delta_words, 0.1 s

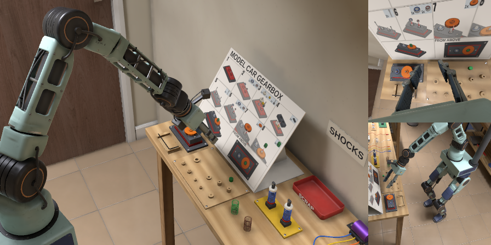R 60 1011 1212, 40 84 35, 66 0 -76, 55. Base. Camera 1104, -1 62 78, 100 1 0

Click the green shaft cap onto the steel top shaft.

R right 27 down 9 near 47 cw 5 B500500500
